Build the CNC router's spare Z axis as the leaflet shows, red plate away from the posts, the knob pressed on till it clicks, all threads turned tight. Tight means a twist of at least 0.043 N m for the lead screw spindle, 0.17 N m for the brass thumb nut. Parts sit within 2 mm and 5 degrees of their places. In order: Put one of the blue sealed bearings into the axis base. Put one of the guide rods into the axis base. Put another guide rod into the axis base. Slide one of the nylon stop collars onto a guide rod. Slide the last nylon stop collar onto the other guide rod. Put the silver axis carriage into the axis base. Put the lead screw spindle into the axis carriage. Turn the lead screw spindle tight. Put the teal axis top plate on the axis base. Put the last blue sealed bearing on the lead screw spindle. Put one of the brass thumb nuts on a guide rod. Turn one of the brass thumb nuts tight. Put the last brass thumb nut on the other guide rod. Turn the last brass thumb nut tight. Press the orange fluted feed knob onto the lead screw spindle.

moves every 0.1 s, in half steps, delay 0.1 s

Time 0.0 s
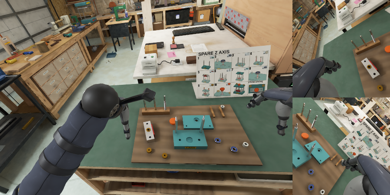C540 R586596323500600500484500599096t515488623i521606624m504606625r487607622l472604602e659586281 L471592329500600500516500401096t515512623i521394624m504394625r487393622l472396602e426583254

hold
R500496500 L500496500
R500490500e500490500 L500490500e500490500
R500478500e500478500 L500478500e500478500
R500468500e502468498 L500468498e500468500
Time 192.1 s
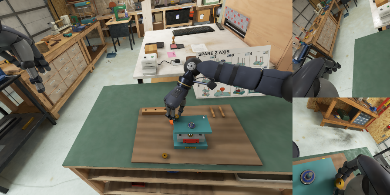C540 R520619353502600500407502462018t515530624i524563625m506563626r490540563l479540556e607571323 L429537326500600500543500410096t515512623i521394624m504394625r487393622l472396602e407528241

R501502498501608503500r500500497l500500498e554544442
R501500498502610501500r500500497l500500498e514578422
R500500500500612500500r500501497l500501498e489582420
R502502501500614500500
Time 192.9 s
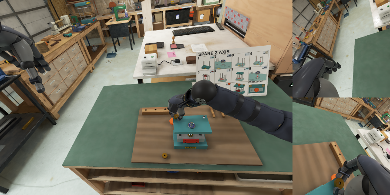C540 R520619353499600500469500595017t516530624i524563625m506563626r490541557l478541552e598596298 L429537326500600500543500410096t515512623i521394624m504394625r487393622l472396602e407527241

R500500500501592498500
R501500498501572496500t498507499i499497500m500495498e429506497
R501500498501542498500t499507498r500501499
Ri499497499
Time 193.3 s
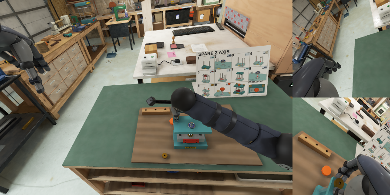C540 R520619353500600501522499598018t515530625i524563625m506563626r490542556l478542551e583598296 L429537326500600500543500410096t515512623i521394624m504394625r487393622l472396602e407528241

R503500499
hold
R503500499499498497500t499506498m500495498
R503500499499488497500t500502500i500499500m500498500
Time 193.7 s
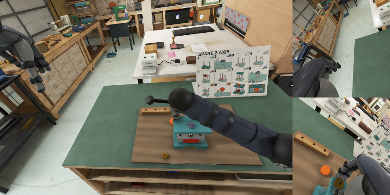C540 R520619353500600500522500597018t515530624i524563625m506563626r490543556l478542551e583598296 L429537326500600500543500410096t515512623i521394624m504394625r487393622l472396602e407527241

R503498499500472500500t500499500i500501500m500501500
R503496499500450500500t500498500i500502500m500502500
R503496499500428500500t499497500i500503500m500504500
R502496501500408500500t500496500i500504500m500504500e591472529
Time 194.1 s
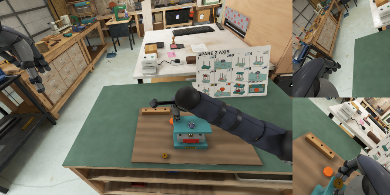C540 R520618353501600500488500599023t515527624i524565625m506565626r490543556l478542551e593597298 L430537326500600500543500410096t515512623i521394624m504394625r487393622l472396602e407528241

R500496500497392501500t500496500i500505500m500506500r500498503l500500502
R500496500497386501500t500497500r500498506l501498505
R500498500499386502500r500498506l501497505
R500498500499388504500r500500503l501498505
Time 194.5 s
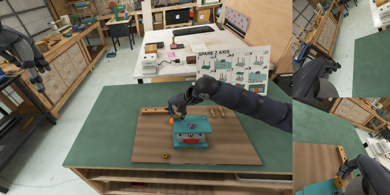C540 R520618353502600500419502559032t515524624i524570625m506571626r490540561l479540555e611586307 L430537326500600500543500410096t515512623i521394624m504394625r487393622l472396602e407528241

R501498503497390503500r500500502l500500503
R501498504499392502500r500500502l500500502
R499498504499392502500r500500502l500500502e457470544
R497498501497388501500r500500502
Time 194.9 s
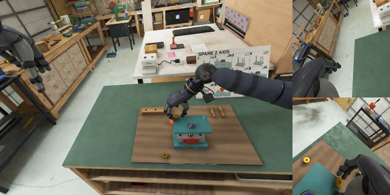C540 R521618354502600501402502483032t515523624i524570625m506571626r490540564l478539558e609577318 L430537326500600500543500410096t515512623i521394624m504394625r487393622l472396602e407527241

R496498499497386501500r500500502
R496500499497386501500
R498502499497386501500r500500501
R497502501498400499500
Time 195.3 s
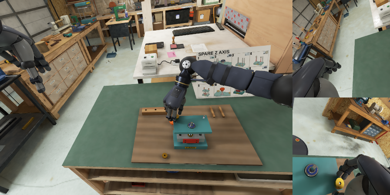C540 R520619354500600500448500415032t515523624i524570625m506571626r490540566l478539559e590570327 L429537327500600500543500410096t515512623i521394624m504394625r487393622l472396602e407527241

R497500501501420498500
R500500500501452498500
R501498498498480499500
hold
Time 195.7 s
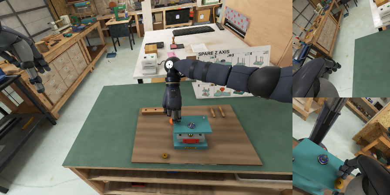C540 R520619354500600500484500401032t515523624i524570625m506571626r490540566l478539559e579566330 L429537326500600500543500410096t515512623i521394624m504394625r487393622l472396602e407527241

R502500501
Rt500502500i500499500m500497499
R500500500502502501500t500505500i500496500m500494499
R500500500t500505500
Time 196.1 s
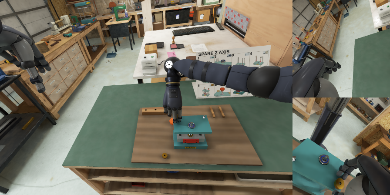C540 R520619354500600500484500401028t515525624i524569625m506568625r490540566l478539559e580566330 L429537327500600500543500410096t515512623i521394624m504394625r487393622l472396602e407527241

Rt500505500i500495500m500495500
Rt500504500i500495500m500496500
Rt500504500i500495500m500501500
Rt500499500i500495500
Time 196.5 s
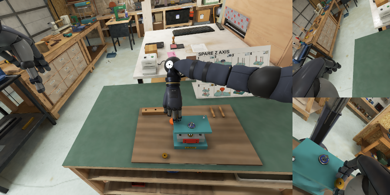C540 R520619354500600500484500401020t515530625i524564626m506565625r490540566l478539559e580566330 L429537326500600500543500410096t515512623i521394624m504394625r487393622l472396602e407527241

R500500500500516500500t500503499i500499499m500498499
R500500500500538500500t501507498i499498499m500495499r500500499l501500499
R502502501500564500500m500496499r500500497l501500497
R502500501500586500500
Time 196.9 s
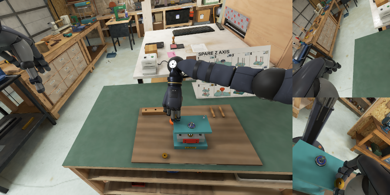C540 R520619354500600500458501409018t515530624i524564625m506564625r490540565l479539558e586569328 L429537326500600500543500410096t515512623i521394624m504394625r487393622l472396602e407527241

R503500499502600501500t501507498i499496499m500497499r500500497
R503500499502606501500t501508498m500496499r500500497l500500498e596532461
R500500500501608503500t501509498i499495499m500495499l500500498
R500500500501608503500t501509497i499494498m500494498r500500497l500501498
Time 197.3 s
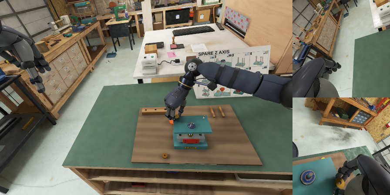C540 R520619354501600501407501464018t515531624i524564625m506564625r490540561l479540555e605576320 L429537326500600500543500410096t515512623i521394624m504394625r487393622l472396602e407528241

R500500500501608503500t501510497r500501497l501501498e554532449
R500502500499606502500l500501498e525548441
R500500500499608502500r500501498l500501498
R500500500500610500500r500501498l500501498e477556443
